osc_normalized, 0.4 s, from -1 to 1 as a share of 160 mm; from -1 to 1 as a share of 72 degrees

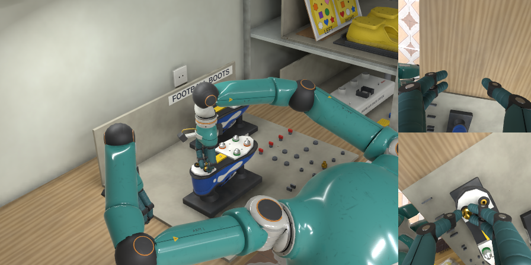R 444 173 170, 5 -1 -100, 98 -19 5, 9, tips 0 -12 145, 12 14 147, -12 14 147. L 349 458 177, 0 -1 -100, 91 41 0, 62, tips 0 40 145, 12 -39 146, -12 -39 147. Base. Camera -741 850 1076, 76 -42 -50, -51 -86 -5

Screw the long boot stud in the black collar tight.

[0.007, 0.012, 0.003, -0.004, 0.002, 0.068, 0.58, 0.000, -0.069, 0.004, 0.000, 0.057, 0.005, 0.000, 0.057, 0.001, 0.000, 0.000, 0.000, 0.000, 0.000, 0.000, 0.00, 0.000, 0.000, 0.000, 0.000, 0.000, 0.000, 0.000, 0.000, 0.000, 0.000, 0.000, 0.000]
